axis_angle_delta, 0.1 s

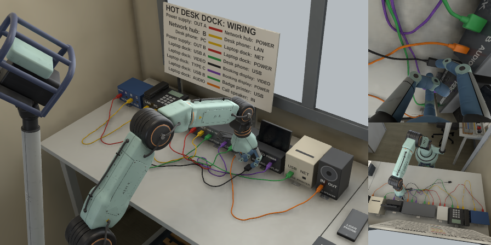R 599 -132 36, 12 -3 -99, 96 -25 12, 33, tips 0 28 102, 20 11 147, -19 11 147. Base. Camera -504 -883 1179, 59 56 -58, 65 -76 -7

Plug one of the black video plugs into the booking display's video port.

position: 0.7 -0.3 0.2; rotation: -0.26 -0.97 0.01 0.1; gripper: 3.3; thumb: 0.0 0.0 0.0; index: 0.0 0.0 0.0; middle: 0.0 0.0 0.0
